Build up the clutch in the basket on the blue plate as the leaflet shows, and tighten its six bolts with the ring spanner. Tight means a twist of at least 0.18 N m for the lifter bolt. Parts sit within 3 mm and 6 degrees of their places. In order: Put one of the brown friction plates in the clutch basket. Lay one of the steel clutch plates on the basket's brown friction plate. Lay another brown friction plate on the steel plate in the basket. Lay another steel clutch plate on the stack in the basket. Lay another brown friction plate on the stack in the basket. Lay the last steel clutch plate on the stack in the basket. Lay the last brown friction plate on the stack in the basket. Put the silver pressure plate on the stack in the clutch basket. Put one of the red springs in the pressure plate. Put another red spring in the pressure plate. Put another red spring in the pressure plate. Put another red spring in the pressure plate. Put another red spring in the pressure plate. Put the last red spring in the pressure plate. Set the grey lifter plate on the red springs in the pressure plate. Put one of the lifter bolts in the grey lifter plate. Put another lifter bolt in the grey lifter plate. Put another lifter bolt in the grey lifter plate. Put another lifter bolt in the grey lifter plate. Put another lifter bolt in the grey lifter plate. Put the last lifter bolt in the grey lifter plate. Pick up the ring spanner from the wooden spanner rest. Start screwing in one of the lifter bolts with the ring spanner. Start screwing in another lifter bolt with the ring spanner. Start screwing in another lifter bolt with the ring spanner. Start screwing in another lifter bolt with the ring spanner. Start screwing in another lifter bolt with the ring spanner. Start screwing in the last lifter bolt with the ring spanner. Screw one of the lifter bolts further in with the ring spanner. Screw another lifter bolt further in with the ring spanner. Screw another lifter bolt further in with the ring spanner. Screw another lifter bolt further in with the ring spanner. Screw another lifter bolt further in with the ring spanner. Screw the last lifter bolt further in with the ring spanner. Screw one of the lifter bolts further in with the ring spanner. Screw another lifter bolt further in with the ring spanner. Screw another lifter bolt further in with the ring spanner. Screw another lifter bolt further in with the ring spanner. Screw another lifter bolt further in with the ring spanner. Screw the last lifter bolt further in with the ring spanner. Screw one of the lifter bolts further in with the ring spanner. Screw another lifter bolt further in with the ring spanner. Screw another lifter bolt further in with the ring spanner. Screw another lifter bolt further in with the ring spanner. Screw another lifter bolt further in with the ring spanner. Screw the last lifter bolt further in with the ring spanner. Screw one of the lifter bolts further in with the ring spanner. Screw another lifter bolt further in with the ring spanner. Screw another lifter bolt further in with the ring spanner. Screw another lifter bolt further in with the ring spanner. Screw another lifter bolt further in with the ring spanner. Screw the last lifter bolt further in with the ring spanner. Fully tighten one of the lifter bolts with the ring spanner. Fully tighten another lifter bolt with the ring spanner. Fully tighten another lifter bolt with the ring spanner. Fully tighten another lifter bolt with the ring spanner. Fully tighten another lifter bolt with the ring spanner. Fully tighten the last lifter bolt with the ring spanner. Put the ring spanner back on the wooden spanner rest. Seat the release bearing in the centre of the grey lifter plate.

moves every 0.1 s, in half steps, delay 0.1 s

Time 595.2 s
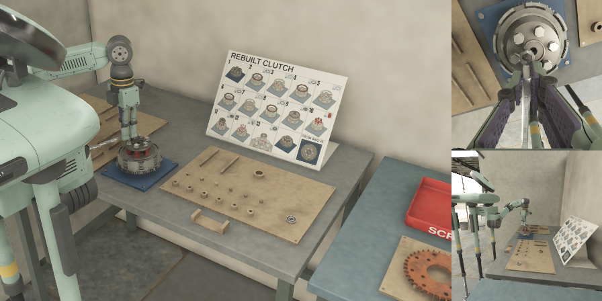C532 R437678560502600494575495434010e353639538

R512500496498384501500e499494494
R513500503498382501500e503496501
R515500508498382505500e514504518
R520498512497386511500e526498529
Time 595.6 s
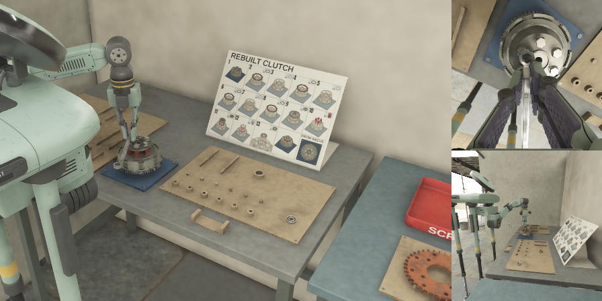C532 R440678559505600497599495512010e352638537

R521500519491384514500e537492533
R521498523489380513500e537492533
R516500523488396511500e531500529
R510502520487422509500e523494518
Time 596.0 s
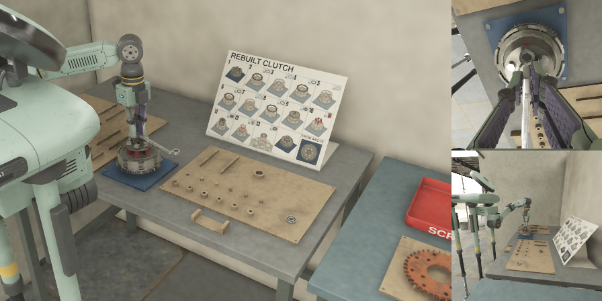C532 R444678563500600493560506580010e358638543

R506506512489450505500e513492507
R503506505495478503500e504494500
R499506498500494500500
R496502493504500498500
